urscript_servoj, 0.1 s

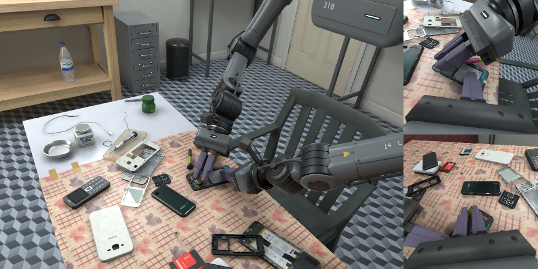R joints 16 21 -48 94 -9 -39 -146, 539 3 29, 65 43 -63, 55 -83 0, 12. L joints 59 39 -103 89 -13 12 -130, 472 22 20, 14 -81 -57, -99 -16 0, 0. Torso joints 409. Base. Camera 892 508 579, -47 -68 -56, -84 53 5
servoj([0.2843, 0.3672, -0.8448, 1.6431, -0.1528, -0.6867, -2.5557]) # right
rq_move(223) # right
servoj([1.0256, 0.6746, -1.7906, 1.5448, -0.2189, 0.2134, -2.2622]) # left
rq_move(255) # left
set_torso([0.409])
set_base([0.000, 0.000, 0.0000])

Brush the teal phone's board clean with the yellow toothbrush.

servoj([0.2589, 0.4196, -0.8048, 1.6749, -0.1967, -0.6638, -2.5326]) # right
rq_move(255) # right
servoj([1.0231, 0.6719, -1.7945, 1.5420, -0.2231, 0.2080, -2.2616]) # left
rq_move(254) # left
set_base([0.000, 0.000, -0.0002])
